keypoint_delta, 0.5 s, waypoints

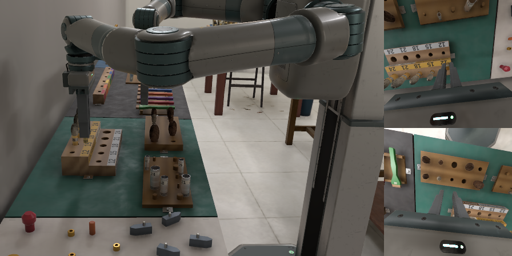R -138 401 1345, -1 100 0, 9 0 -100, 29. L -258 400 1022, 2 100 0, 11 0 -99, 11. Base. Camera 522, 2 34 94, 100 -5 0

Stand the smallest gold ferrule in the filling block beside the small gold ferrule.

R529531546503501500503501500 L462522513494501512497501490 B500500500
